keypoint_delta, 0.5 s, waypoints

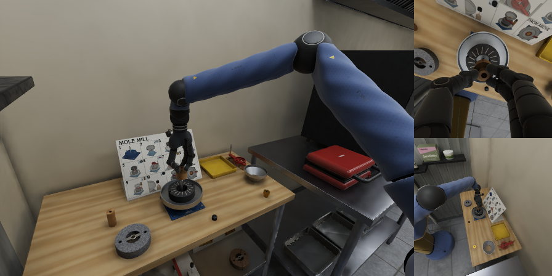R -93 460 740, 2 100 2, 66 -3 75, 13, tips 0 -20 177, 15 16 178, -15 17 178. Base. Camera 666, 2 39 92, 100 -5 0

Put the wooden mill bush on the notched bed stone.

R499551500509499510491500490t500503499i500498499m500497499 B500500500
